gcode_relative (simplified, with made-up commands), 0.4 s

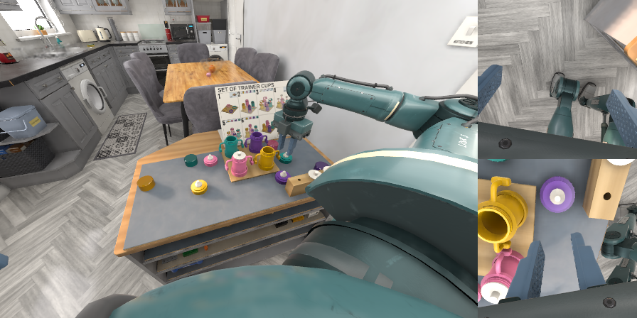R 340 -451 176, 0 0 -100, -100 2 0, 29. L 419 279 199, -1 1 -100, 11 -99 -1, 110. Base. Head -38 41. Camera 95 -52 513, 59 -47 -66, -62 -78 0

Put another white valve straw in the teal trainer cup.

T1 G91 G1 X-72.2 Y-53.0 Z-19.8
